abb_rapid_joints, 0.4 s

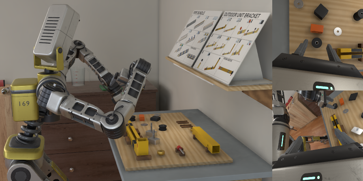R joints 68 38 -37 105 -59 90 -5, 370 -65 1063, -25 78 -57, 90 -3 -43, 110. L joints -42 125 26 128 -116 40 66, 445 248 865, 51 -11 -85, -21 -98 0, 64. Torso joints 319. Base. Camera 109 -1802 1431, 18 96 -21, 98 -18 -1
T_ROB_R: MoveAbsJ [67.6,38.0,-36.7,105.2,-59.4,90.1,-5.1], vmax, fine, tool0;
T_ROB_R: g_MoveTo 110.0;
T_ROB_L: MoveAbsJ [-42.2,124.7,25.9,127.7,-115.7,39.5,66.4], vmax, fine, tool0;
T_ROB_L: g_MoveTo 64.0;
Set_torso [319.3];
Set_base [0.0,0.0,0.0];

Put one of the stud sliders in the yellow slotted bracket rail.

T_ROB_L: MoveAbsJ [-49.8,126.3,28.0,124.8,-122.9,38.2,72.3], vmax, fine, tool0;
